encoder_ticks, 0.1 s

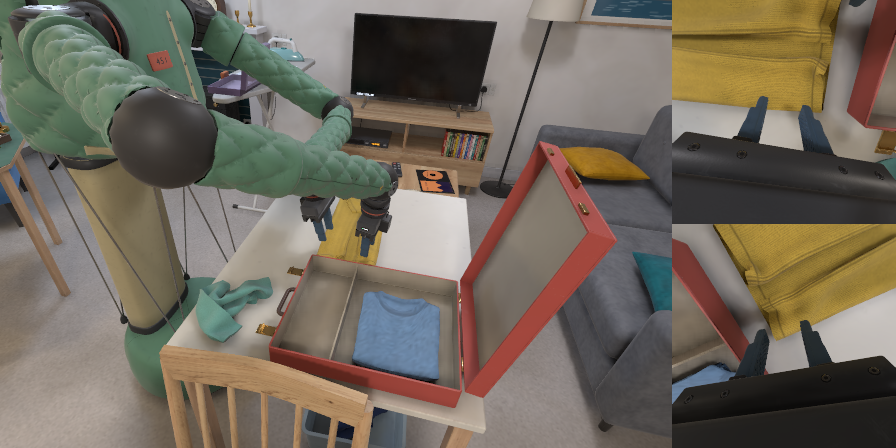R joints 89 39 -116 102 89 -60 -108, 737 -142 64, -6 11 -99, 17 98 10, 41. L joints 58 17 -84 109 47 -101 78, 614 -110 67, 20 10 -98, -14 -98 -13, 40. Torso joints 752. Base. Camera 815 -924 668, -17 81 -57, 97 23 3
3061,2486,732,3204,3065,1364,814,41,2705,2246,1092,3291,2586,897,2936,40,752,0,0,2048

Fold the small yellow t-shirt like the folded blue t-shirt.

3053,2481,740,3182,3100,1345,729,41,2693,2219,1108,3260,2592,887,2976,40,752,0,0,2048
